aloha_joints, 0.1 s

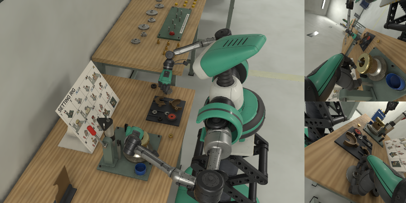R joints 92 85 -102 102 124 -62 -89, 401 -337 1, 0 0 -100, -1 100 0, 21, tips 16 22 106, 17 72 108, 6 44 74, -10 40 66, -21 39 60. L joints 87 97 -75 121 137 -58 -88, 421 262 183, 34 -23 -91, 6 97 -22, 22, tips 15 -21 124, 15 -72 125, 6 -43 74, -10 -40 66, -21 -39 60. Torso joints 184. Base. Camera 88 1183 1321, 19 -71 -67, -96 -27 1
[1.517, 1.688, -1.307, 2.105, 2.395, -1.010, -1.543, 0.23, 0.015, -0.021, 0.124, 0.015, -0.072, 0.125, 0.006, -0.043, 0.074, -0.010, -0.040, 0.066, -0.021, -0.039, 0.060, 1.599, 1.485, -1.788, 1.785, 2.171, -1.086, -1.558, 0.22, 0.016, 0.022, 0.106, 0.017, 0.072, 0.108, 0.006, 0.044, 0.074, -0.010, 0.040, 0.066, -0.021, 0.039, 0.060, 0.184, 0.000, 0.000, 0.000]

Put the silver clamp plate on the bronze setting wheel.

[1.517, 1.688, -1.307, 2.104, 2.395, -1.010, -1.542, 0.23, 0.015, -0.021, 0.124, 0.015, -0.072, 0.125, 0.006, -0.044, 0.074, -0.010, -0.040, 0.066, -0.021, -0.039, 0.060, 1.599, 1.485, -1.788, 1.785, 2.170, -1.086, -1.558, 0.12, 0.017, 0.030, 0.106, 0.018, 0.064, 0.108, 0.006, 0.044, 0.074, -0.010, 0.040, 0.066, -0.021, 0.039, 0.060, 0.184, 0.000, 0.000, 0.000]
